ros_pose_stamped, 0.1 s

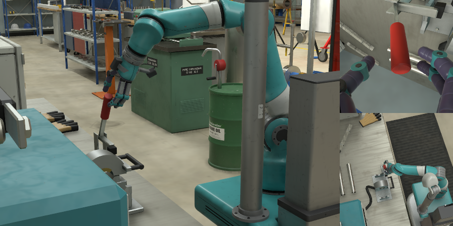R 281 387 1136, 46 34 -82, -88 1 -48, 50, tips 0 -33 122, 10 31 123, -10 31 123. Camera -982 846 1433, 86 -44 -25, -45 -89 -1
pose: {position: {x: 0.2808, y: 0.3873, z: 1.1359}, orientation: {x: -0.702, y: 0.647, z: -0.057, w: 0.292}}
gripper: {position: 0.0499}
thumb: {thumb_x: 0.0000, thumb_y: -0.0329, thumb_z: 0.1223}
index: {index_x: 0.0097, index_y: 0.0314, index_z: 0.1231}
middle: {middle_x: -0.0097, middle_y: 0.0314, middle_z: 0.1231}

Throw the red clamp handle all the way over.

pose: {position: {x: 0.2845, y: 0.3896, z: 1.1300}, orientation: {x: -0.701, y: 0.648, z: -0.056, w: 0.292}}
gripper: {position: 0.0500}
thumb: {thumb_x: 0.0000, thumb_y: -0.0327, thumb_z: 0.1223}
index: {index_x: 0.0097, index_y: 0.0320, index_z: 0.1231}
middle: {middle_x: -0.0097, middle_y: 0.0320, middle_z: 0.1231}
